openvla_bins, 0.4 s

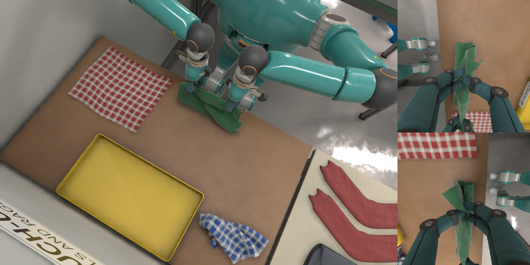R -16 -155 850, -9 36 93, 48 -80 35, 0, tips 0 -5 142, 12 6 144, -12 5 144. L 108 -89 824, -10 37 93, -49 79 -37, 0, tips 0 5 142, 12 -6 144, -12 -6 144. Base. Camera 1669, 7 -32 -95

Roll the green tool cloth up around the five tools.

139 112 143 124 127 129 0 128 128 128 128 128 128 128 128 128 141 107 146 126 126 128 0 128 128 128 128 128 128 128 128 128 128 128 128
